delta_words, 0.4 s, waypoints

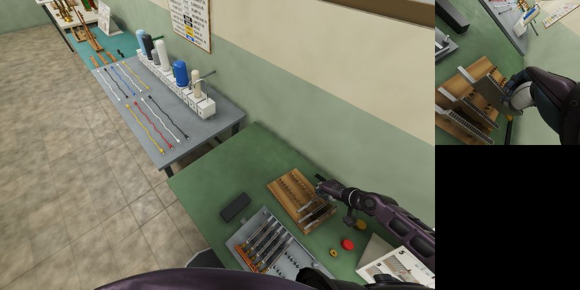R 408 653 236, 14 99 9, -53 -1 85, 5, tips 13 33 103, 18 50 104, 4 50 103, -9 34 55, -18 32 50. Base. Camera 795, 0 80 59, 100 0 0

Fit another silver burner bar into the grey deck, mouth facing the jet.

R left 60 up 49 near 43 tipnear 1 ccw 28 tipright 3 close 5t501510496i500495498m500496498r500500500l501500500
